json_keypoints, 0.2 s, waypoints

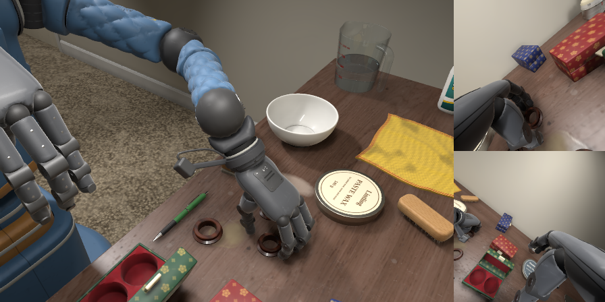R 596 -29 287, 0 0 -100, 100 0 0, 96, tips 17 -13 122, 29 106 124, 6 107 125, -18 107 121. L 725 211 19, 0 1 -100, -100 0 0, 52, tips 17 -13 124, 27 -81 125, 6 -81 124, -16 -81 121. Camera 921 -139 539, -48 60 -64, 79 61 -2
{"right": {"points": [596.7, -28.6, 406.7, 538.5, -28.7, 286.8, 654.5, -28.8, 286.6], "thumb": [16.8, -12.7, 121.9], "index": [29.1, 105.9, 123.5], "middle": [5.6, 107.0, 124.6], "ring": [-18.0, 106.8, 121.1]}, "left": {"points": [725.3, 209.5, 139.3, 689.4, 210.8, 19.3, 761.2, 210.7, 19.3], "thumb": [17.1, -12.8, 124.0], "index": [26.7, -81.0, 124.9], "middle": [5.6, -81.3, 124.4], "ring": [-15.7, -81.2, 121.1]}}

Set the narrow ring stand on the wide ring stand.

{"right": {"points": [596.8, -28.4, 406.7, 538.6, -28.4, 286.8, 654.6, -28.5, 286.6]}, "left": {"points": [725.6, 211.2, 140.3, 698.3, 211.1, 20.3, 752.6, 211.0, 20.3], "thumb": [17.1, -19.5, 124.0], "index": [26.2, -74.3, 125.0], "middle": [5.6, -75.6, 124.5], "ring": [-14.7, -70.2, 121.1]}}
